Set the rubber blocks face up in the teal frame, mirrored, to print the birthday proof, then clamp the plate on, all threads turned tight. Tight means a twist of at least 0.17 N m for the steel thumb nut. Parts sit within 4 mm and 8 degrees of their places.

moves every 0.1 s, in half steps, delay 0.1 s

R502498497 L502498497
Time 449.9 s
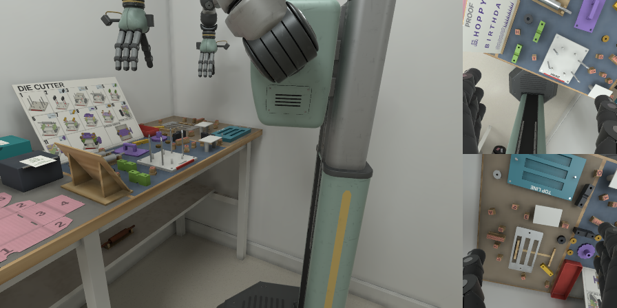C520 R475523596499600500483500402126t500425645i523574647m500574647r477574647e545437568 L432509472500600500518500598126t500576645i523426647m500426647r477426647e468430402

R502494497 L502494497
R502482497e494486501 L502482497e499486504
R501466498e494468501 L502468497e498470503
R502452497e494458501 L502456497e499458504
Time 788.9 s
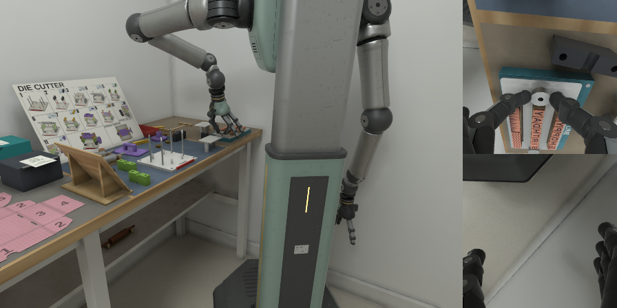C520 R634693532506600502479499598126t500425645i523574647m500574647r477574647e627552493 L492585565511597521413499549020t500520645i523410638m500483647r477410638e417482534

hold
L500500500498542499500m500504499
L499500504497580500500t500499500m500502500e488484486
L499500504498572499500t500499500m500499500
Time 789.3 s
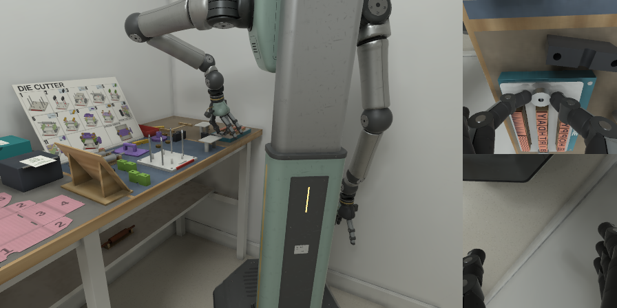C520 R634693532506600502479499598126t500425645i523574647m500574647r477574647e627552493 L492586565515597517425500566020t500521645i523410638m500483646r477410638e417482533

L502500501500536500500t500501500
L503502500495482506500
L506502499490434510500t500501500m500499500
L507502500486412512500t500502500m500498500
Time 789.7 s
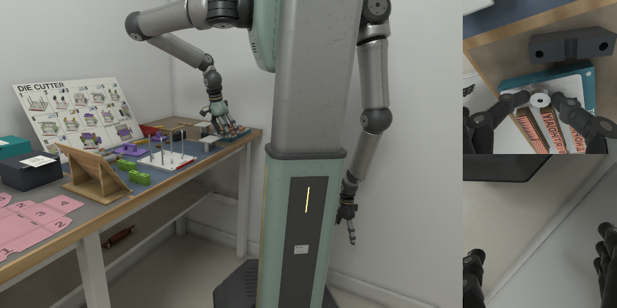C520 R634692532506600502479499598126t500425645i523574647m500574647r477574647e627552493 L492586565515598513432501573023t500522645i523410638m500481647r477410638e417480534

L504500501485408511500
L503498502481404509500t500502500
L500498503479398505500t500501500i500496497m500498500r500496497
L500498500483414503500t500498500i500489491m500501500r500488491e524502528
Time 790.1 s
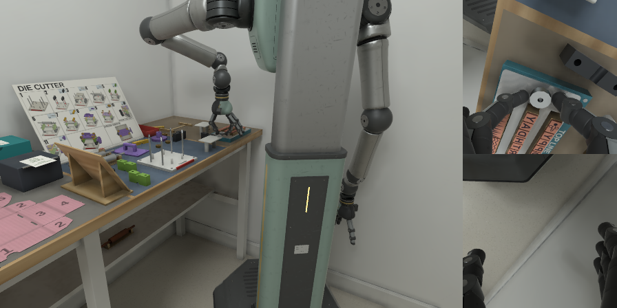C520 R634693532506600502479499598126t500425645i523574647m500574647r477574647e627552493 L492586566501600505401500511026t500524645i523410638m500479647r477410638e426483547

L501498498493444502500i500489492
L501498498499498502500t500496500i500491493m500503500r500491493
L501500498500562500500t500496499i500497498m500507498r500497498
L500500497498606499500t500499500i500499499m500501500r500499499e501488506
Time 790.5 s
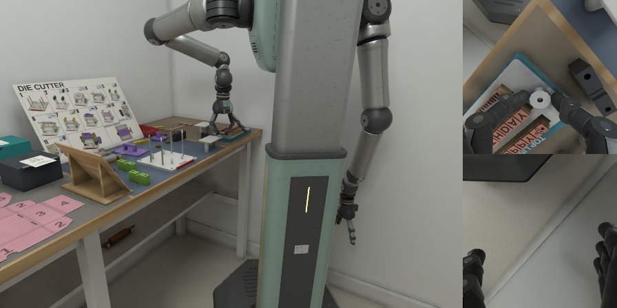C520 R634693532506600502479499598126t500425645i523574647m500574647r477574647e627552493 L492586566499600499401499489023t500521645i523397629m500481647r477398630e429484550

L500498497498620499500t500499500m500501500
L500498497498620499500r500499499
L501498498498620499500t500498500e502486507
L501498498500600500500t500500499m500499500
